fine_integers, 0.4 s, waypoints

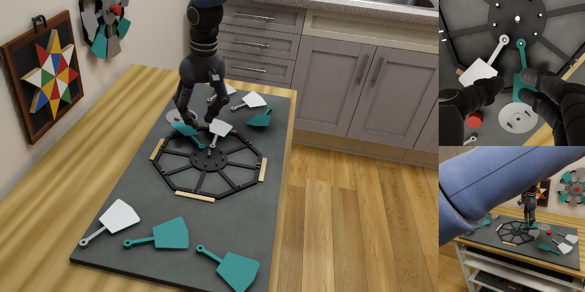R 513 -701 88, -1 -1 -100, 100 -6 -1, 18, tips 0 -21 177, 15 20 178, -15 19 178. Base. Camera 804 36 609, -34 -72 -61, -92 38 7
51312,-70073,8841,-22919,-21477,166,1798,0,-2083,17681,1517,1982,17841,-1517,1949,17803,0,0,0

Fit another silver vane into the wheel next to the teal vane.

46197,-78577,8910,-27185,-15812,166,1836,0,-2130,17676,1517,1964,17845,-1517,1957,17802,7,21,7
